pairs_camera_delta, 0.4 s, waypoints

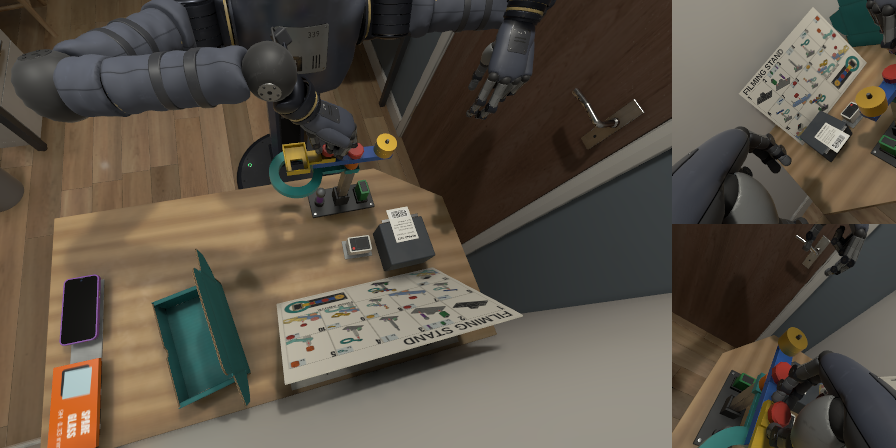R -15 -153 619, -14 37 92, 98 -5 17, 19, tips 15 29 124, 24 64 125, 6 64 125, -10 40 60, -21 40 55. L 281 -255 625, -12 36 92, 10 -92 37, 56, tips 15 -11 124, 24 -82 126, 6 -82 125, -10 -40 66, -21 -39 60. Base. Camera 784, 12 -36 -92

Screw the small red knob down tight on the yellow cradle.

R: position x=+0 y=+0 z=-1 rotation rx=-6.1 ry=+16.5 rz=+42.0 grip=-16 thumb thumb_x=+2 thumb_y=+14 thumb_z=-4 index index_x=-1 index_y=-7 index_z=-2 middle middle_x=+0 middle_y=-7 middle_z=-3 ring ring_x=+0 ring_y=+1 ring_z=-4 little little_x=+0 little_y=+1 little_z=-3 | L: position x=+0 y=+0 z=+0 grip=+1 thumb thumb_x=+0 thumb_y=+1 thumb_z=+0 index index_x=+0 index_y=+0 index_z=+0 middle middle_x=+0 middle_y=+0 middle_z=+0 ring ring_x=+0 ring_y=+0 ring_z=-1 little little_x=+0 little_y=+0 little_z=+0
